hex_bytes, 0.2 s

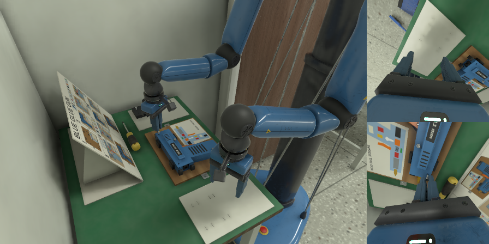R -107 568 691, 0 100 0, -54 0 -84, 8. L 115 540 402, 0 100 0, -78 0 62, 70. Base. Camera 1432, -1 62 78, 100 1 0

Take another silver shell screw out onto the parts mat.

70C78B7828018008ABFFF800800800800800800407800800800
